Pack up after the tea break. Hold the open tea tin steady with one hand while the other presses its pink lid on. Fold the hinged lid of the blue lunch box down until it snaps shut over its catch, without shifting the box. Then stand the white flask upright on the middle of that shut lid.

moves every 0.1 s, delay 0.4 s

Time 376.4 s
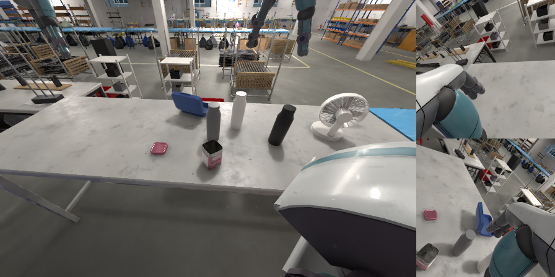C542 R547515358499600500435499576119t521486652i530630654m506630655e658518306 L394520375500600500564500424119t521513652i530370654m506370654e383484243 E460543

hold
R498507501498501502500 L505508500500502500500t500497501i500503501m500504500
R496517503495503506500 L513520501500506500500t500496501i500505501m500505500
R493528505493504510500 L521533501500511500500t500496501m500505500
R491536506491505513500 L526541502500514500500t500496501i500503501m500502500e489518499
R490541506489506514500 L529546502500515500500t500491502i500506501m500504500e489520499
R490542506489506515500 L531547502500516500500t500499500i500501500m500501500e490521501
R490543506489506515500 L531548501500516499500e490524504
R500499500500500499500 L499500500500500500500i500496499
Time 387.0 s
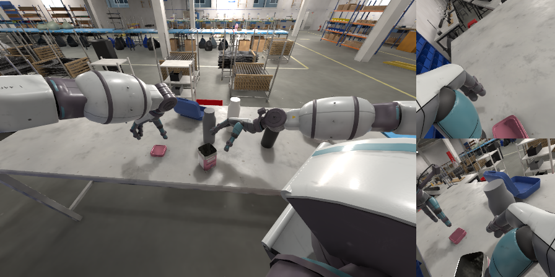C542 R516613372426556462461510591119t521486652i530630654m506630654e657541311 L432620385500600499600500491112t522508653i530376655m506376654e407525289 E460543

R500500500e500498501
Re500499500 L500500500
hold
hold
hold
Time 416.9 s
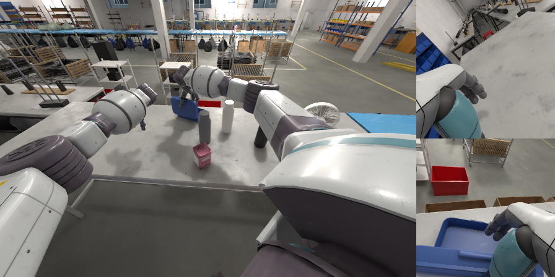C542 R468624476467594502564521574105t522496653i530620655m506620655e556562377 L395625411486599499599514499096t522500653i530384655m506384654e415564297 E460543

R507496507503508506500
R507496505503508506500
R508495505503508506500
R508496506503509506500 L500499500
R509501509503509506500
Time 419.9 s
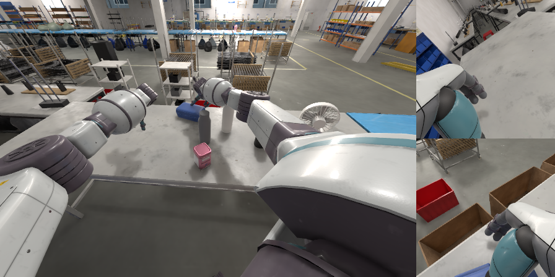C542 R486640505449581528579532552105t521495653i530620655m506620655e549571376 L395625411486599499599514499096t522500653i530384655m506384654e416565297 E460543

R523459473501500497500
R526463469502500497500
R526465466502499497500
R526467465501499497500
R527466464501499496500
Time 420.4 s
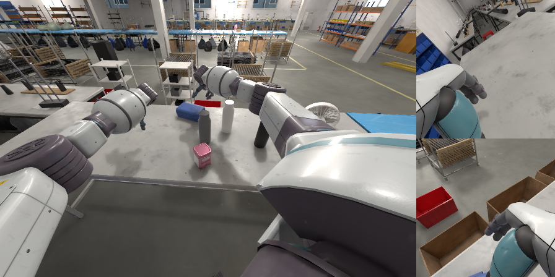C542 R493618499452582531581527552104t521496653i530620655m506620655e567563376 L395625411486599499599514499096t522500653i530384655m506384654e416564297 E460543

R527466464501500496500
R527467464501500496500
R528471463501500496500
R529474461501499496500
R530478459501499496500
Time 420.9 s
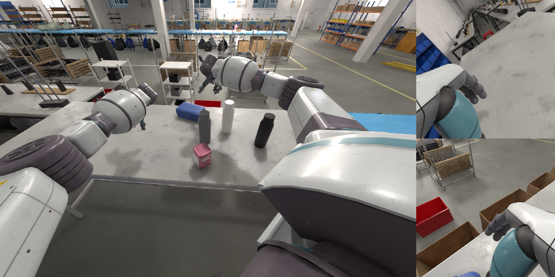C542 R507600481458583536583519553104t521496653i530620655m506620655e592555370 L395624411486599499599514499096t522500653i530384655m506384654e416564297 E460543

R531481458501500496500
R532485457501500496500
R533487457502500495500
R533488457502500495500
R531490458501499495500
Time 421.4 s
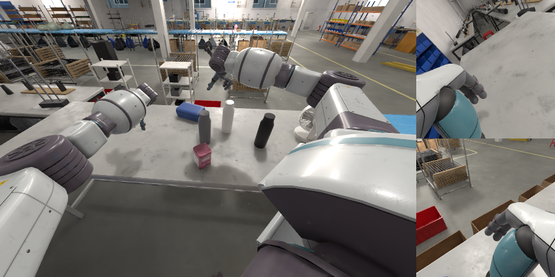C542 R522586461464585539584511553104t521496653i530620655m506620655e613549360 L395625411486599499599514499096t522500653i530384655m506384654e416564297 E460543

R528497463501500496500
R522506472501500497500
R511515487500500498500
R501520501
R496515506
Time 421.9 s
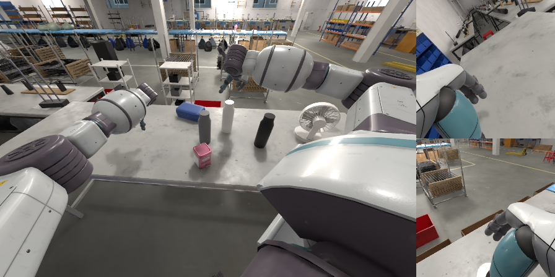C542 R538581440470585544584502554104t521496653i530620655m506620655e631543346 L395624411486599499599514499096t522500653i530384655m506384654e416564297 E460543

L499501501
R500500500
R501499498
R501500498
hold
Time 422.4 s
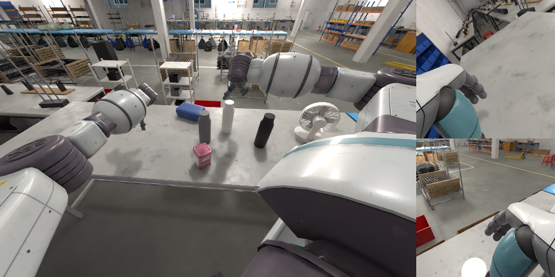C543 R541587437472586544584500554104t521496653i530620655m506620655e633543343 L395625411486599499599514499096t522500653i530384655m506384654e416564296 E460543

hold
R499502501
hold
hold
hold
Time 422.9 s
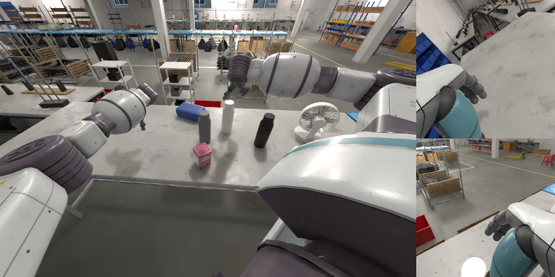C542 R541587437472586544584500554104t521496653i530620655m506620655e633543344 L395625411486599499599514499096t522500653i530384655m506384654e415564297 E460543

hold
R497514503t501505501i500497500m499498500
R493528506500500499500t501506501i500494500m499494500
R491536509t500505500i500491500m500491500
R493533510i500496500m500496500
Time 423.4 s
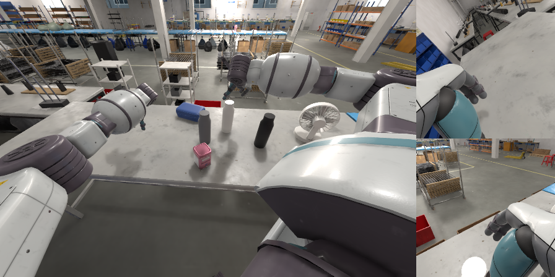C542 R541587437472586544584500554104t521496653i530620655m506620655e633543344 L395625411486599499599514499096t522500653i530384655m506384654e415564297 E460543

R495527509t500502500i500496500m500496500
R497520506t500504500i500497500m500496500
R498511503t500504500
hold
Rt500503500i500497500m500498499
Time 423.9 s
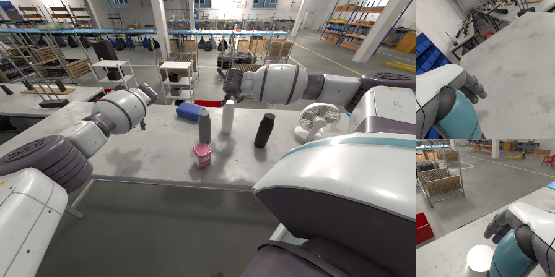C542 R537603441473586543584500554090t521502653i530612655m506613655e629547348 L395625411486599499599514499096t522500653i530384655m506384654e416564296 E460543

Rt500500499i500499500m500500499
Rt500502500i500499500m500499500
Rt500499500i500501500m500501500
hold
R500499500
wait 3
Rt500504500i500497500m500496500
